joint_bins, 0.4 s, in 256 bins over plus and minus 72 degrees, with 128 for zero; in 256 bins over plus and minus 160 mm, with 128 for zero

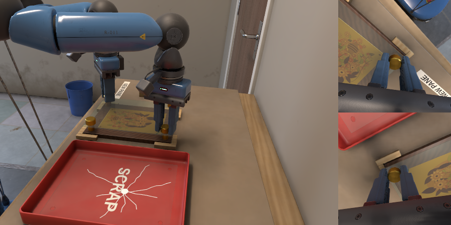R joints -17 26 66 0 -91 -59, 569 -70 63, 0 0 -100, -97 25 0, 24. L joints -26 -3 104 0 -101 58, 382 69 64, 0 0 -100, -54 84 0, 23. Torso joints 803. Base. Camera 622 -622 401, -8 88 -47, 99 11 5

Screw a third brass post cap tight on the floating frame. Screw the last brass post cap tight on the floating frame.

128 128 127 128 128 213 42 128 128 128 128 128 43 41 128 128 128 128
